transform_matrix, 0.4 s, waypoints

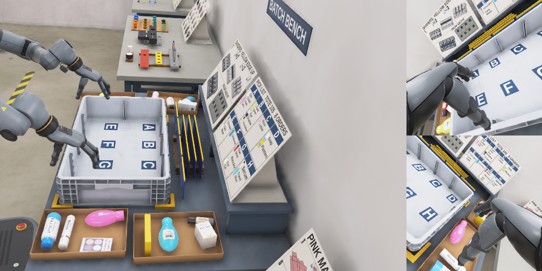R 447 -423 244, 0 0 -100, 100 0 0, 96, tips 17 -13 122, 29 106 124, 6 107 125, -18 107 121. L 521 91 202, 0 0 -100, -100 0 0, 96, tips 17 13 122, 29 -106 123, 6 -107 125, -18 -107 121. Base. Camera 497 -1453 972, 27 81 -52, 96 -27 9
right matrix: 0.000 1.000 0.001 0.447 1.000 0.000 0.000 -0.423 0.000 0.001 -1.000 0.244; gripper: 0.096; thumb: 0.017 -0.013 0.122; index: 0.029 0.106 0.124; middle: 0.006 0.107 0.125; ring: -0.018 0.107 0.121
left matrix: 0.000 -1.000 0.000 0.521 -1.000 0.000 0.000 0.091 0.000 0.000 -1.000 0.202; gripper: 0.096; thumb: 0.017 0.013 0.122; index: 0.029 -0.106 0.123; middle: 0.006 -0.107 0.125; ring: -0.018 -0.107 0.121
base: 0.000 0.000 0.000

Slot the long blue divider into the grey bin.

right matrix: 0.000 1.000 0.000 0.447 1.000 0.000 0.000 -0.424 0.000 0.000 -1.000 0.243
left matrix: 0.000 -1.000 0.000 0.521 -1.000 0.000 0.000 0.090 0.000 0.000 -1.000 0.202
base: 0.084 0.000 0.002
